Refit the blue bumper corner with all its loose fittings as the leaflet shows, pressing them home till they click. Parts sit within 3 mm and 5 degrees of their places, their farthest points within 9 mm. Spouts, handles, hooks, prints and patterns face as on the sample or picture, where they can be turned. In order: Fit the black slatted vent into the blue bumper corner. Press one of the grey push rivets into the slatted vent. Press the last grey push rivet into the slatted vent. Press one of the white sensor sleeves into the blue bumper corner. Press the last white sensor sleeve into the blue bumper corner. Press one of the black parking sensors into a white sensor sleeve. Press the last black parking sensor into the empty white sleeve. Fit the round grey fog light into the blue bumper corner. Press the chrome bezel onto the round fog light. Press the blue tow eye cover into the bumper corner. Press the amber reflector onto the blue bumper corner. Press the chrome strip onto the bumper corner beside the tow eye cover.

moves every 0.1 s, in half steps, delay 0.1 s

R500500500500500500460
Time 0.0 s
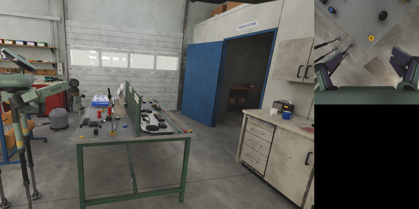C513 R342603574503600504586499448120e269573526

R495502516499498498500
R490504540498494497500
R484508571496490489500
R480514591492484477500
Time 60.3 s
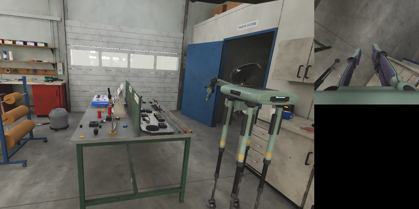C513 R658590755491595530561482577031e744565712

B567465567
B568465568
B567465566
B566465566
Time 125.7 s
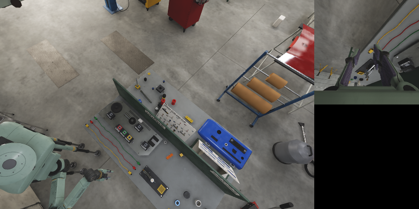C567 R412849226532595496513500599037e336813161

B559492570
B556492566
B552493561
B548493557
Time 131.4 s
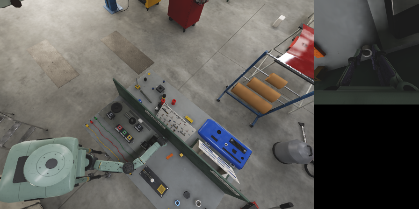C567 R537887299524597510462500592027e451836237

R474434494502502496500
R460418496503502490500
R442406496503502484500
R428406502505504484500e474456432
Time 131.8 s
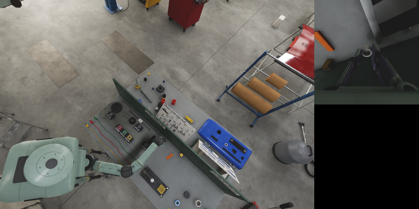C567 R530872298530595511463501593027e449830231

R414414503505504490500
R405422506
R397428510502502504500
R393432511504502506500
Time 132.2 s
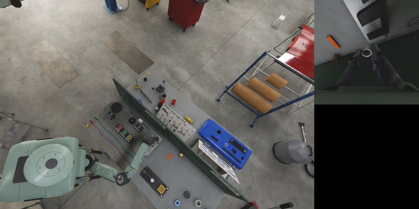C567 R512854299537592513465501594027e443820218

R393440511503504508500
R393446513503504508500
R389446517503502508500
R387448517503502508500
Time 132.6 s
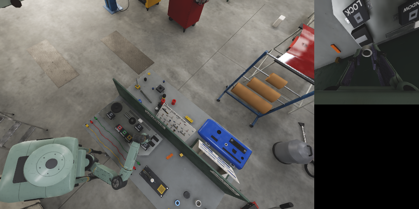C567 R489842302533593514467497594027e438812213

R389448519503502508500
R393448519503502508500
R411454516503500508500
R431462516e501490514
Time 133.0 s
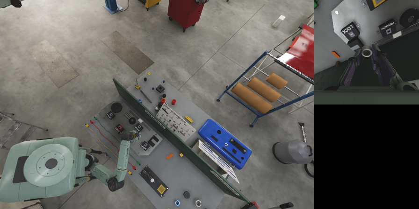C567 R466831306529594516469493595027e434804212

R461478510e507502514
R488492505
R498498502500500502500
R500500500
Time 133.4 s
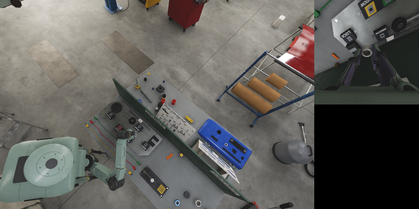C567 R459827307527595517469492595027e434803213

hold
B499501503
B498502508
B497504515
B496505522
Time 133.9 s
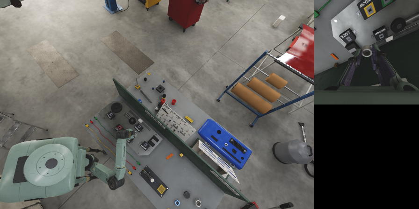C567 R458827309527595517468492594027e434803215

B494506528
B493508534
B492509539
B490510545
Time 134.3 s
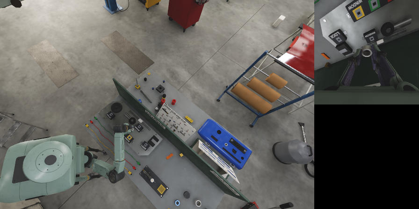C567 R450827323525595519460492592027e433803228

B489512551
B488513555
B487514561
B486514566
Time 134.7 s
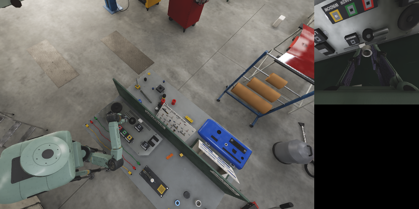C567 R431827347522595523448492585027e428803250

B486515568
B485516571
B484517576
B483518579
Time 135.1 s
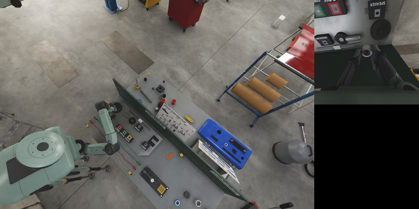C567 R401827375517595527432492573027e417803280

B482518580
B482518582
B482518585
B482519585
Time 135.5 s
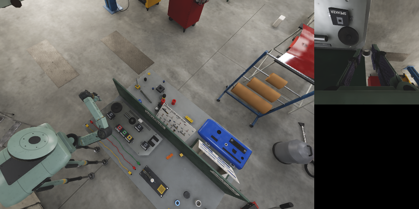C567 R357827400511595530417492555027e396803311

B481519586
B481519585
B481519585
B482518582
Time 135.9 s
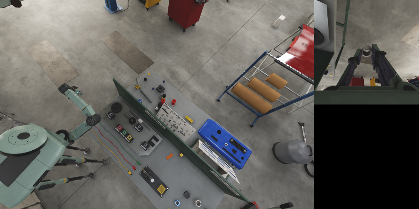C567 R306827414503595532406492532027e366803338

B482518582
B483517579
B483517578
B484516573
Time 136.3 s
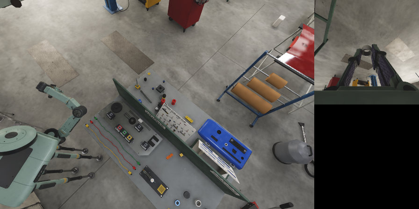C567 R256827415495595531401492508027e332803355

B485516572
B486515566
B487514563
B488513558
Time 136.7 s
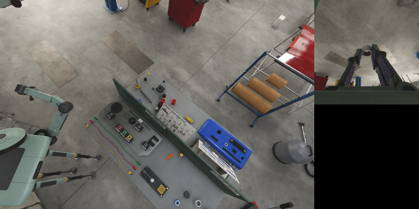C567 R213827407489595530401492487027e300803364

R500498500500500502500 B489512553
R500500500 B490511549
B491510544
B492509537
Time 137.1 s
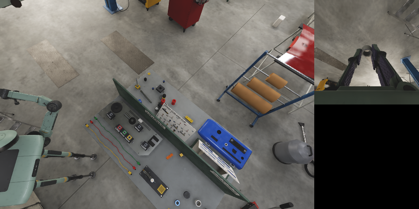C567 R182827394484595528404492472027e275803366

B494507530
B495506525
B496504519
B497503512
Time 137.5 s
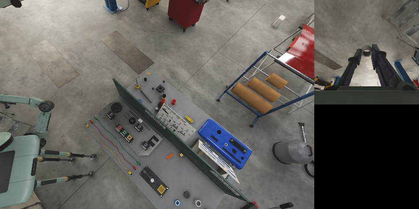C567 R164827384481595526408492463027e259803365

B499501506
B501501500
B505503495
B510506490
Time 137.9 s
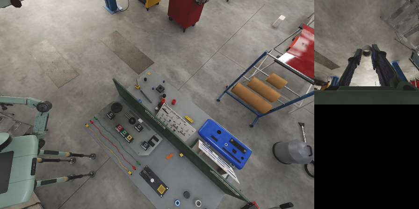C567 R160827381480595525408492461027e256803365

B514509486
B519511481
B523514477
B528516473
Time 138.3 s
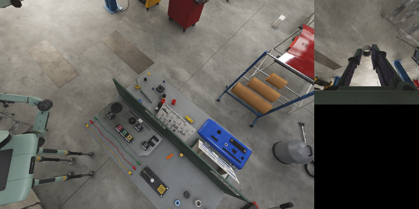C567 R162827389481595526407492464027e257803369

B531518469
B536521464
B540523460
B544524457
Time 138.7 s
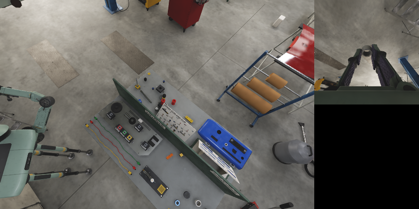C567 R166827407484595528404491473027e259803378

B547526453
B550528450
B554530446
B557531444
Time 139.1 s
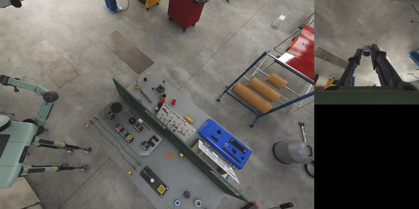C567 R176827433488595530401491486027e264803391

B559532442
B562534439
B563534438
B564535437
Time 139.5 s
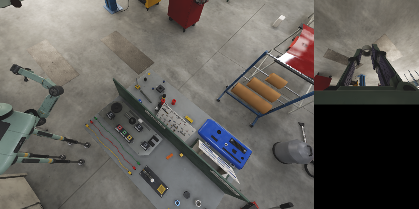C567 R192827463493595531400491503027e272803407

B565535435
B567535434
B569536433
B568537433
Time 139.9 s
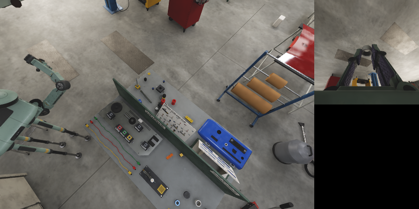C567 R217826492499595532403491522027e285803423

B568537433
B567536434
B565535436
B566535435
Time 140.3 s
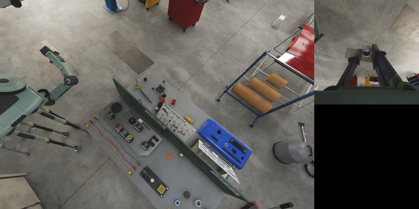C567 R247827518505595532409491540027e300803436

B564534437
B563534439
B561533440
B558532442
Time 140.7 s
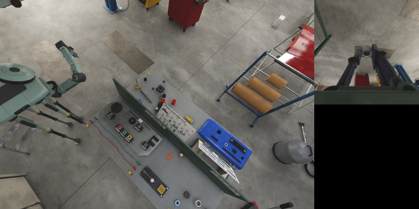C567 R281827536511595530418491557027e317803446

B554530446
B552529449
B548527452
B545525455
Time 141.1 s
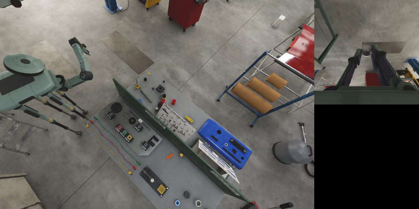C567 R312827546516595528428491569027e334803451

B541523460
B538521463
B533519466
B530517470
